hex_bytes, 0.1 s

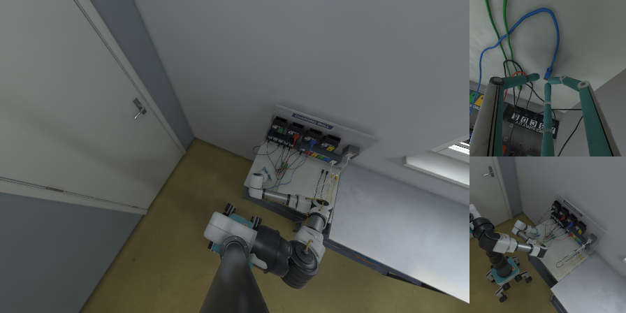R 234 1142 387, 38 82 43, -75 0 66, 14, tips 0 -26 200, 6 4 200, -6 4 200. Base. Camera 1942, 0 91 42, 100 0 0

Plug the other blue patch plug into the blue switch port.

82280B8387A07FF779ED2800800800800800800800800800800800800
